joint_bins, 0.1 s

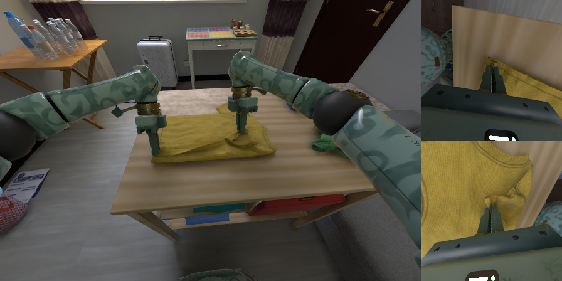R joints 101 16 -82 52 152 -145 -16, 601 -161 35, -41 -4 -91, -84 -37 39, 4. L joints 104 24 -92 73 161 -134 11, 531 146 35, -51 0 -86, 86 0 -51, 4. Torso joints 163. Base. Head -6 49. Camera 229 -8 410, 66 -6 -75, -10 -100 0

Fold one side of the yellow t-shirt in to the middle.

128 126 128 124 127 127 126 10 127 129 130 130 124 130 127 10 128 128 128 128 128 128
